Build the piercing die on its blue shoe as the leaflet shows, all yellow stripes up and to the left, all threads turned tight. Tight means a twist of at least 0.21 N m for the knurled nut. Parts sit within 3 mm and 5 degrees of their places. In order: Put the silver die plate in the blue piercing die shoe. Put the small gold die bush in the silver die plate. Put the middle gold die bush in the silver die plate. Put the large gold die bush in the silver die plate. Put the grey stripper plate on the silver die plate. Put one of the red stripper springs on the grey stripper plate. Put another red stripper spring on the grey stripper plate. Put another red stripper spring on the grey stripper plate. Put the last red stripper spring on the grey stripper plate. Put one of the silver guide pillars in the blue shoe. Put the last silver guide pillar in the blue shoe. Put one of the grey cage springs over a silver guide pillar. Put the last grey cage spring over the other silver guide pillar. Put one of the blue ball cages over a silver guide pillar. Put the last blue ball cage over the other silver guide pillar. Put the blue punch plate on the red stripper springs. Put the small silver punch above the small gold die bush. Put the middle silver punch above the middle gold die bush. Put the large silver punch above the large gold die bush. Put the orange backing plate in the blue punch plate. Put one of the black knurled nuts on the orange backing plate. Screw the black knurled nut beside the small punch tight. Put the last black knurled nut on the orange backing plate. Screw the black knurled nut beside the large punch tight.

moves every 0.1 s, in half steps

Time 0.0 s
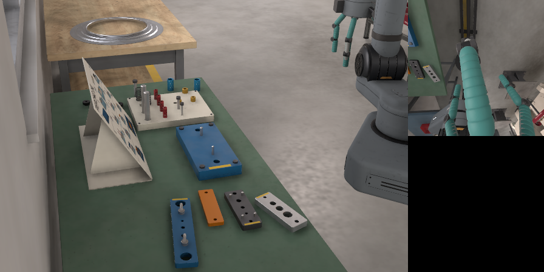C529 R612633615500600500547499588128e612543558

hold
B501499501
B505495505
B510490509
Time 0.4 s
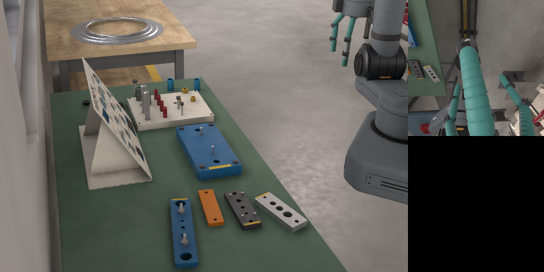C529 R610633616500600501546499589128e612543559

B514485514
B518480518
B523475522
B527470526
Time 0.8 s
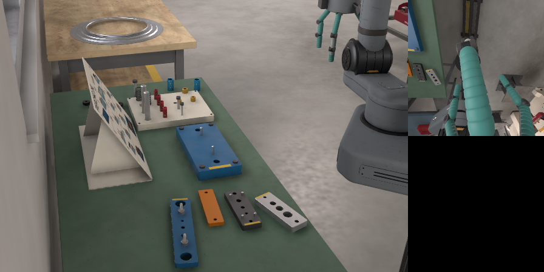C529 R601633627500600501541499591128e606543569

B530466530
B532461534
B534456537
B536452539
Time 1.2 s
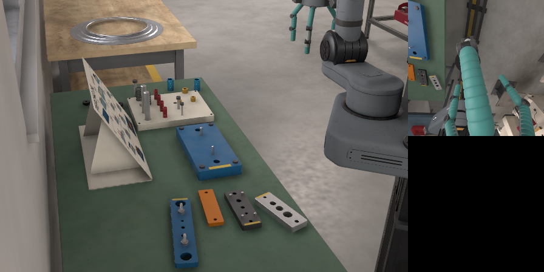C529 R583633645500600501531499595128e595543587

B537448541
B537444543
B536441544
B534439545
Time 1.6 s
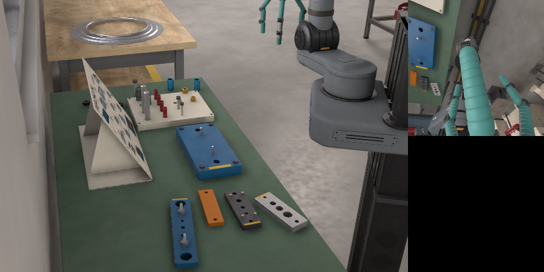C529 R562633668500600501518499598128e581543611

B533437546
B531436546
B528435545
B525436544
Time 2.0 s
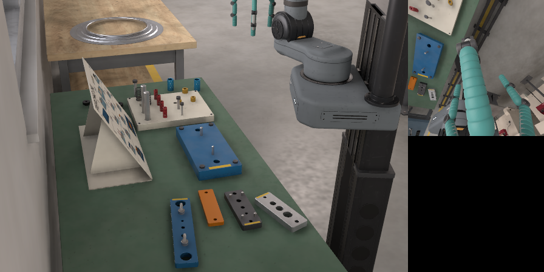C529 R540633690500600501504499600128e567543636

B522438542
B519441540
B515444538
B512447536
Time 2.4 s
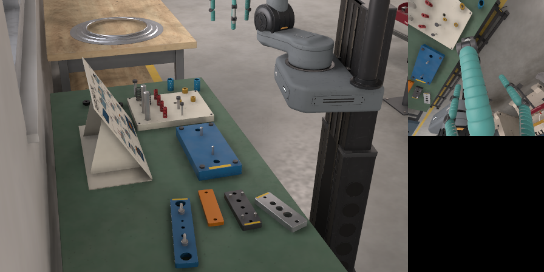C529 R523633708500600501492499600128e555543658

B511452533
B509457529
B506463525
B504469521
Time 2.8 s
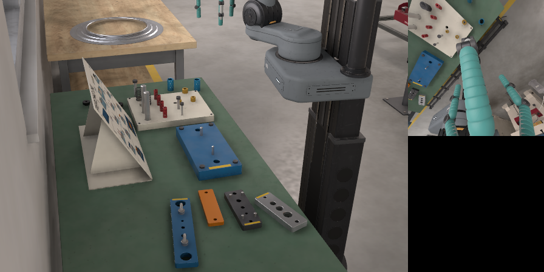C529 R511633719500600500483500599128e547543673

B503476517
B502482512
B501488508
hold
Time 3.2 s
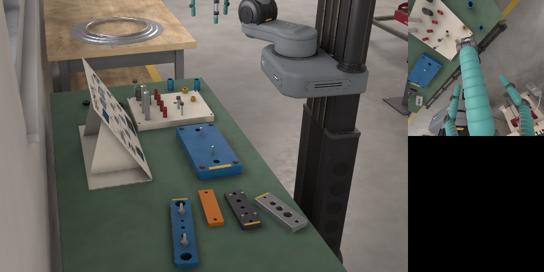C529 R507633723500600500480500598128e544543679

hold
hold
hold
hold
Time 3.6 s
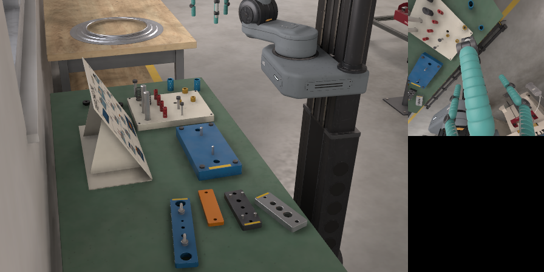C529 R507633722500600501480499598128e544543679

hold
hold
hold
E507504
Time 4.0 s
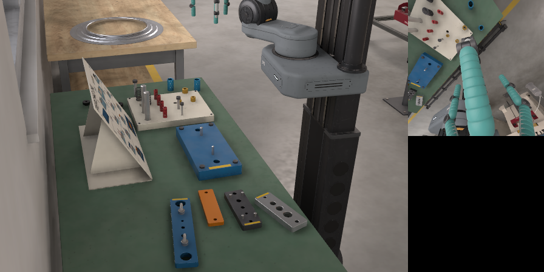C529 R507633722500600501480499598128e544543679

E528518
E555536
E574548
E571546
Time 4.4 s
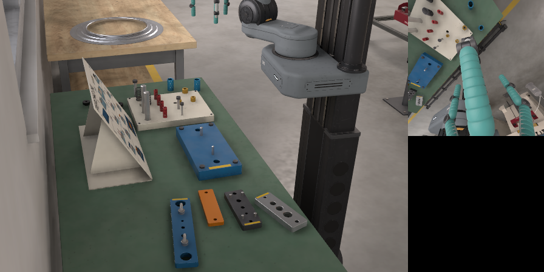C529 R507633723500600501480499598128e544543679

E549531
hold
hold
hold
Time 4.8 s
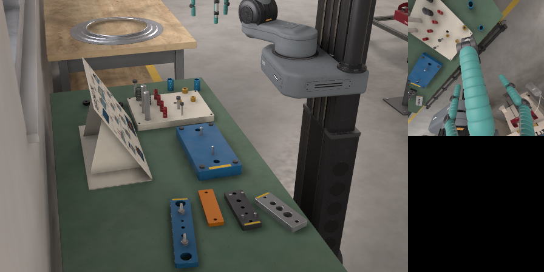C529 R507633723500600501480499598128e544543679

hold
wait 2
R503490492
R505482478500500500470
R511490451
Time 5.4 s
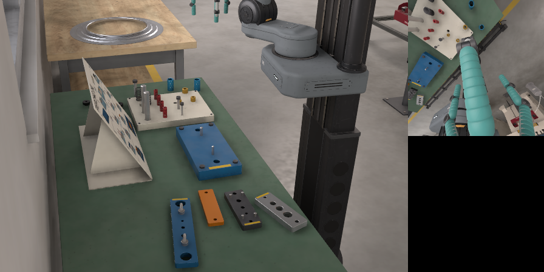C529 R508631721500600501480499598128e545543677

R517504427
R514510435
R511510455
R508510468498502498500
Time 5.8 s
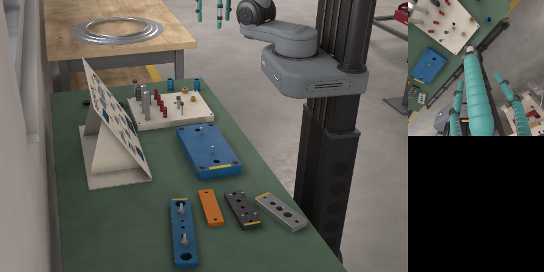C529 R511633707499600501480499598100e552544667

R506510472e487502461
R506510470e466500442
R504510464e466500438
R509514455500502500500e469500432
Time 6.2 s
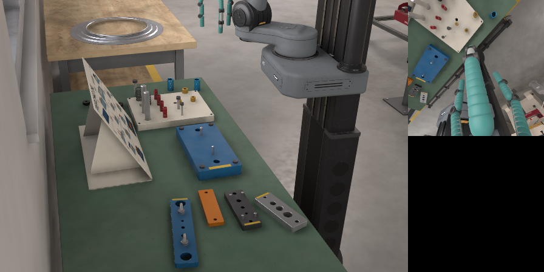C529 R512635700500600500481499598098e547544656

R516518445e473500422
R516520435e481500423
R517524421e489500419
R520530409500502498500e502500416
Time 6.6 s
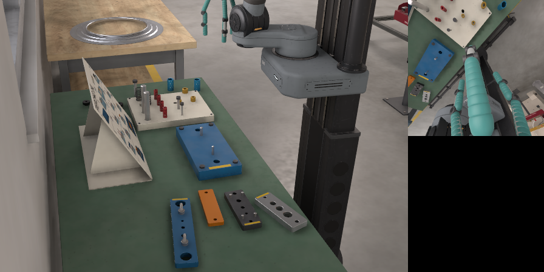C529 R515640686499600500482499598098e543544638

R525532403e516500419
R525530403500502498500e527498426
R524528405500502498500e537498432
R500500500500500500500
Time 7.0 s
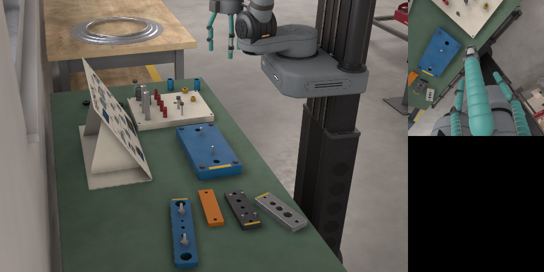C529 R520647665499600501483499599098e548544621

hold
hold
hold
hold
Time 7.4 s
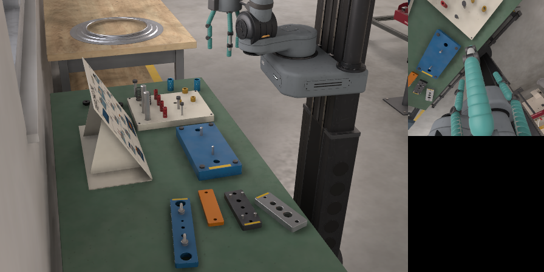C529 R519645671499600500483500599098e546544625

R500500494
R489504491
R474508476
R457514449
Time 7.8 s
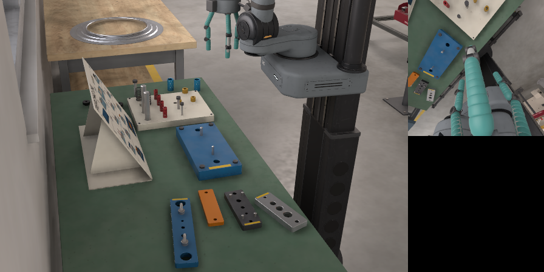C529 R516646668499600500483500599098e546544625

R443520428500502500500
R437524418e490496499
R442526412500502502500e485502489
R457526403
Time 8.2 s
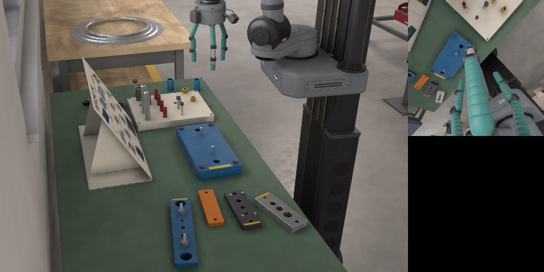C529 R504651651501600501484499599098e544543625

R467526400
R479526398500502502500
R491526395
R507526392498502502500
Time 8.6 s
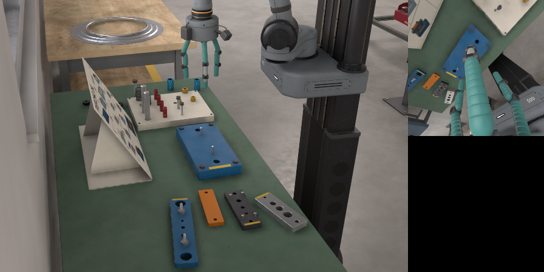C529 R499657628501600502486498599098e542545619

R519526393
R527524398
R531524398498502502500
R535524398
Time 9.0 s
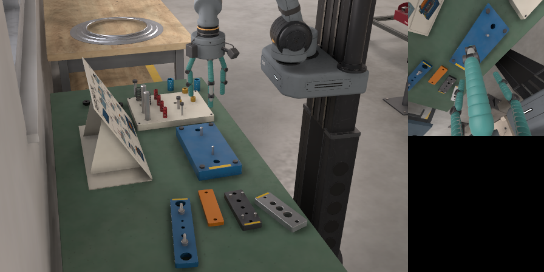C529 R504663605500600502487498599098e544546611

R537524398498502502500
R539524400
R541526403
R543528403498502500500
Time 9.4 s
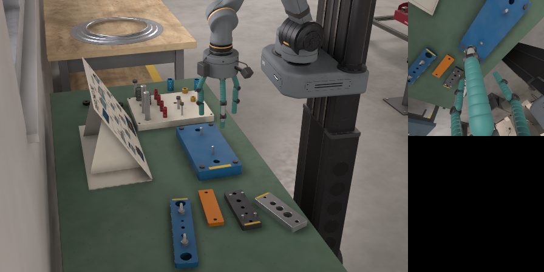C529 R512668583499600502488498599098e546549599

R547528405
R550528407
R556530410496502500500
R560532412
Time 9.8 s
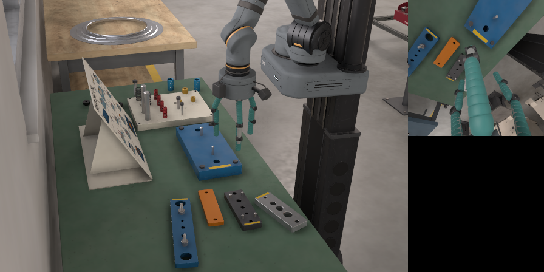C529 R523675563500600501490499599098e550554586

R562532416498502500500
R566532420
R569534425
R571540429498502500500
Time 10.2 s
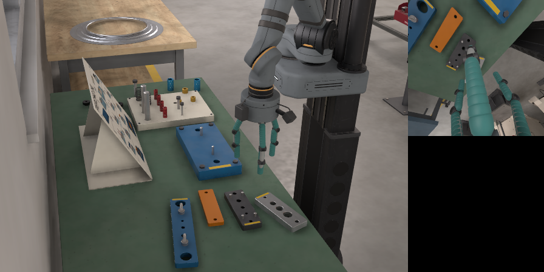C529 R538682545500600502491498600098e557561573

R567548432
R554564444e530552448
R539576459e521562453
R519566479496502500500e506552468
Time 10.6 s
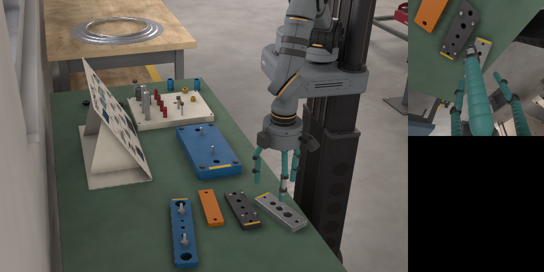C529 R550696533500600502492498600098e564573561

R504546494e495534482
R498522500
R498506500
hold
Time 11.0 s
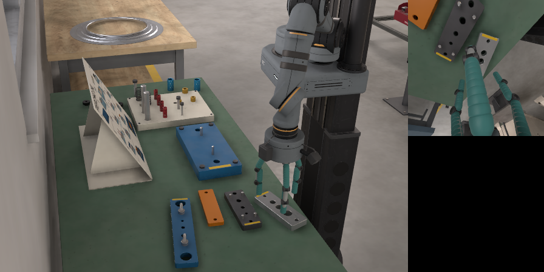C529 R551702532500600500493500600098e563577559

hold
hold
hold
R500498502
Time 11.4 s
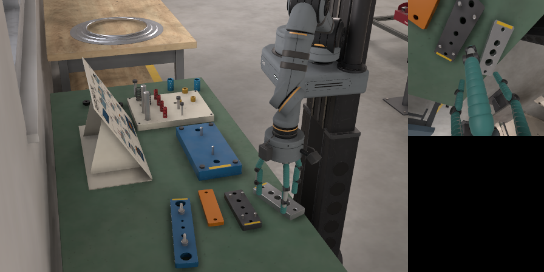C529 R551702532500600500493500600098e563577559

R500490502
R499480508
R500476528500498500500
R499478546e493468522
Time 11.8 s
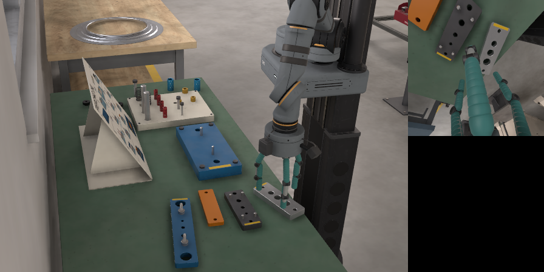C529 R551699533500600500493500600098e563574561

R500498554500498500500e487478515
R501518550502498500500
R500526532502498500500
R501524512
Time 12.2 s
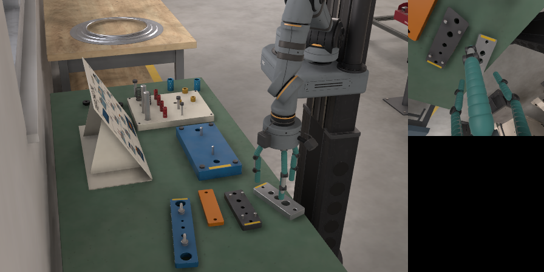C529 R551701545500600500490500600098e561572563

R500516504
hold
hold
hold
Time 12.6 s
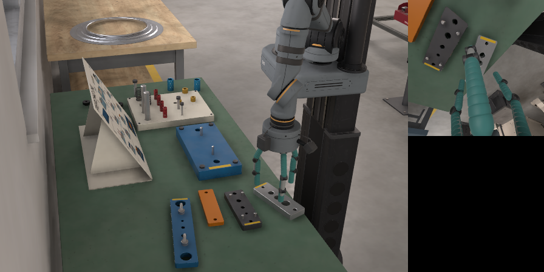C529 R551703545500600500490500600098e560573562

R500512498
R502526498
R502538500
R500544500
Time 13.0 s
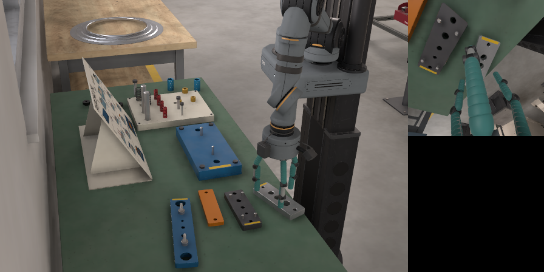C529 R551709545500600500490500600098e559578560

R500540500
R500530500500500500474
R500516500
R500506500
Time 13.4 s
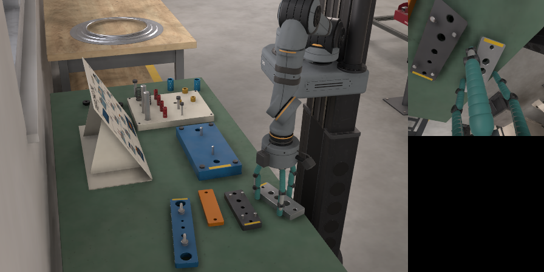C529 R551715545500600501490499600088e558584557

hold
hold
hold
hold
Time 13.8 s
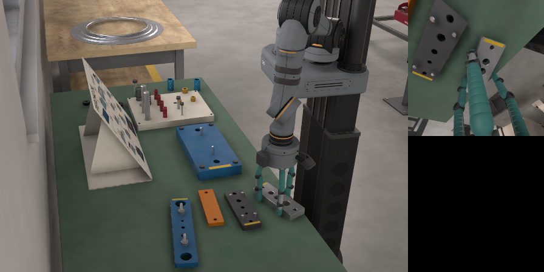C529 R551715545500600500490500600079e558584557

hold
R500488500500498500490
R498470504500494500500
R491440513500472500500
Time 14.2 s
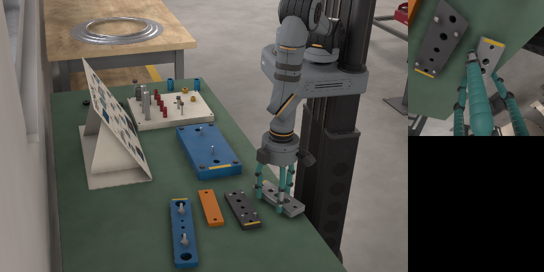C529 R551712545500600500488500599079e558582558

R482412529500448500500
R466418552500428498500
R453442573500416498500
R444466584502410498500e442468552
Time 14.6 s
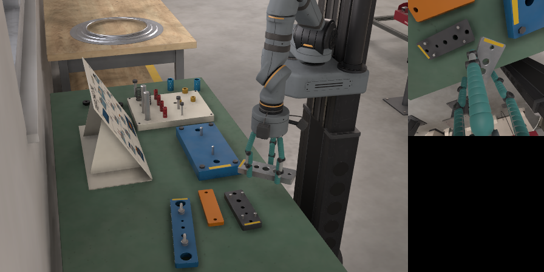C529 R542697558499600499433500575079e553567568

R444480586502406498500e448482555
R448486585502404498500e456492561
R448486585502404500500e463496566
R448486583502404500500
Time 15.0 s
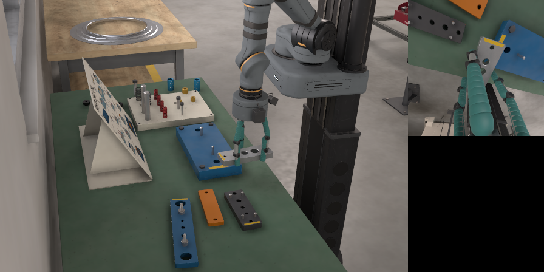C529 R531695576499600499400499510079e541563582

R446486583502404500500e475496570
R445488578500406498500e496504582
R446484583500404500500e489500579
R442482590500402504500e477494573
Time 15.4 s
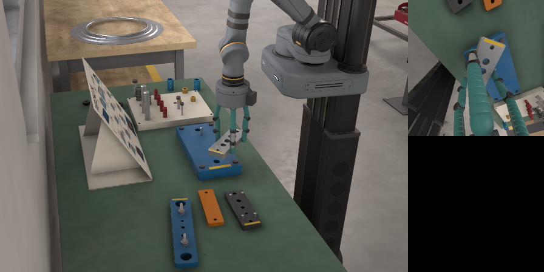C529 R520693594500600499419500441078e534563597

R438486592500408502500e477496569
R438492590502416500500e467506566
R446498587502426502500e460508557
R460506563502448504500e465514540
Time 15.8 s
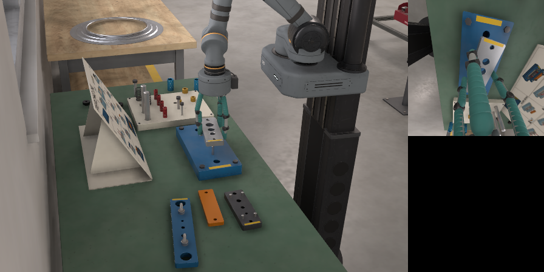C529 R507693613501600500467500405078e526563611

R475512536500470504500e472516526
R491508515500486502500e485512513
R498498504e498506504
Re506502498
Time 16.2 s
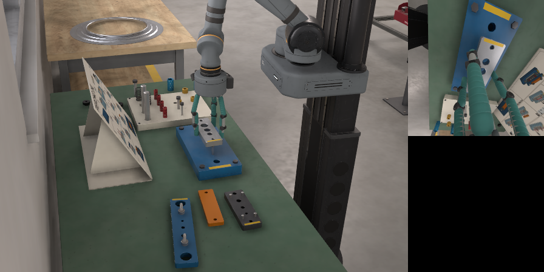C529 R505695616501600500477500403078e522565615

hold
R500494500
R500498502
R500502504500502502500
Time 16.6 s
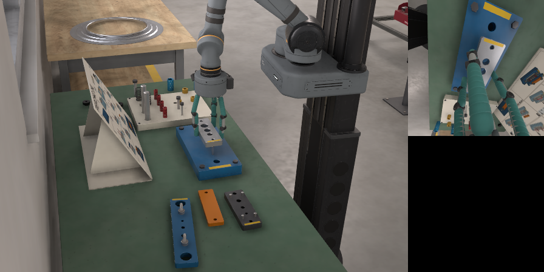C529 R505696616500600500476500403078e522566615

R500502502
R500504500
R500504500
R500504500
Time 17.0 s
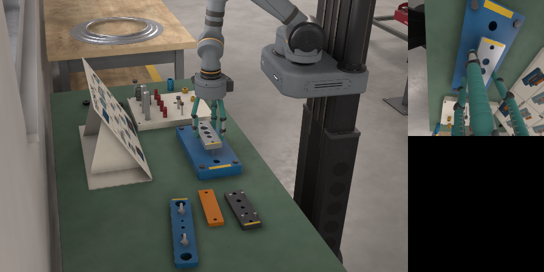C529 R505698616500600500476500403078e520567615

R500502500
R500506500
R500508500
R500504500
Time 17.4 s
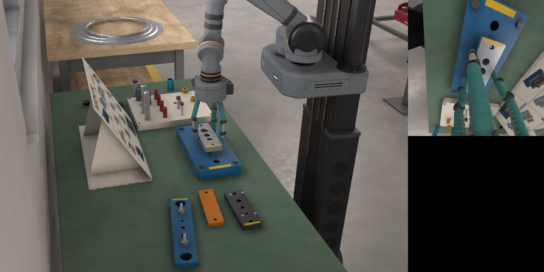C529 R505701616500600500476500403078e519569615

R500502500
R500502500
R500504500
R500504500
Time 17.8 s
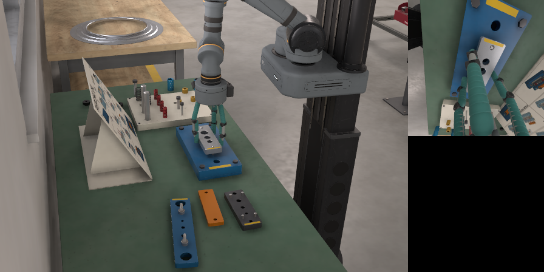C529 R505703616500600500476500403078e517571615

R500504500
R500504500
R500504500
R500502500
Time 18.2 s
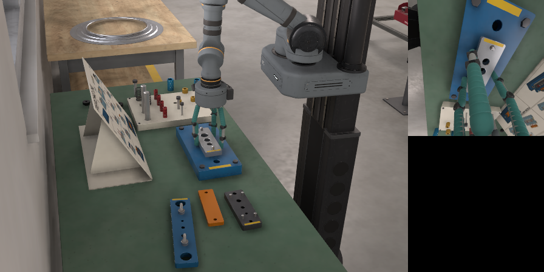C529 R505705616500600500476500403078e516573615

R500500500
Re518506499
Re514504497
R500494500e506502500
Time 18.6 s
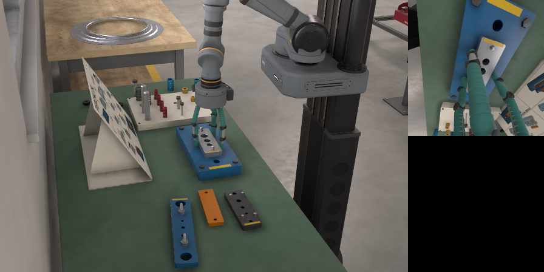C529 R505706616500600500476500403078e517574616

Re506502498
hold
R500500500500500500517
hold
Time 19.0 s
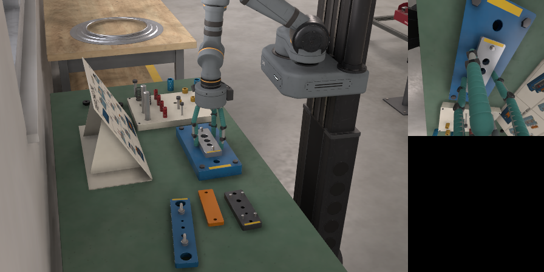C529 R505706616500600500476500403083e518574616

hold
hold
hold
R500488500
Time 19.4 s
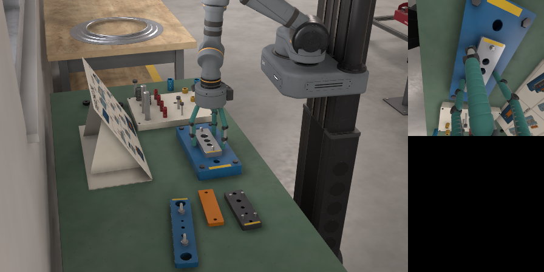C529 R505705616500600500476500403096e518574616

R500472500500502500500
R497452512500516500500e528460508
R490434531500532500460e535450520
R480442557500546500460e526456536
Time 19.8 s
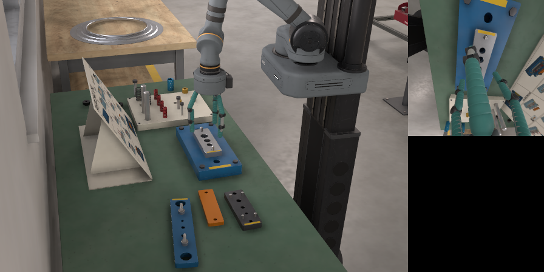C529 R503694621499600500461499408094e523566617

R470464582500558498460
R466484594500566498460
R463494598500570498460
R465498598500574498460
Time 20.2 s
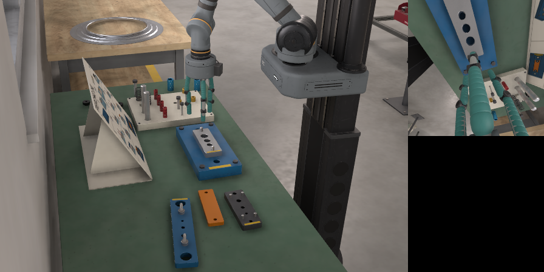C529 R497690638500600500425500434066e521563630

R465498598502576500460
R465498598502576500500
R465498598500576500500
R465498598500576500500
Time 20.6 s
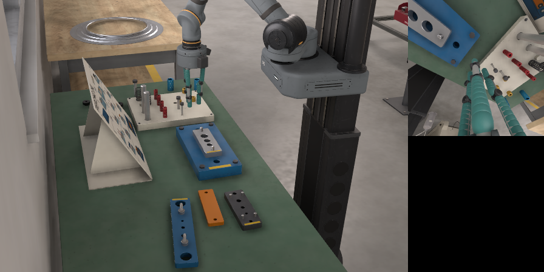C529 R490690660500600499401500486030e515566644

R465498598502576500500e484520553
R465498598502572500500
R465498596502568502500
R465502598502562502500
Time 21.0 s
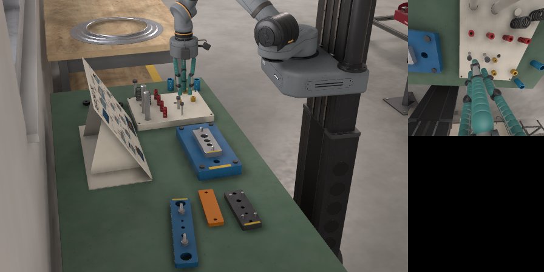C529 R481689684500600500411500546026e511571657

R466506594502556500500
R473516572500542500500
R483528545500526502500
R493534520502512502500
